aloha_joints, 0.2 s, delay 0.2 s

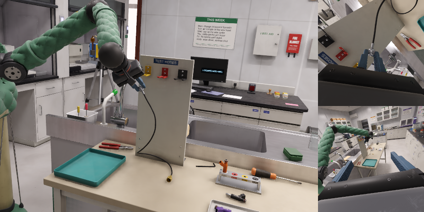R joints 53 40 -11 141 -87 60 11, 511 -99 529, 28 96 -7, 96 -27 3, 110. L joints -23 130 3 92 -90 104 -4, 624 791 362, -48 63 -61, -35 -77 -53, 19. Torso joints 658. Camera 1641 528 559, -92 32 -25, 31 95 7
[-0.403, 2.270, 0.046, 1.605, -1.566, 1.810, -0.072, 0.17, 0.929, 0.706, -0.198, 2.454, -1.516, 1.039, 0.191, 1.00, 0.658]

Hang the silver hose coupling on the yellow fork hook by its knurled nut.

[-0.390, 2.325, 0.033, 1.582, -1.558, 1.874, -0.419, 0.00, 0.929, 0.705, -0.199, 2.454, -1.517, 1.039, 0.192, 1.00, 0.658]
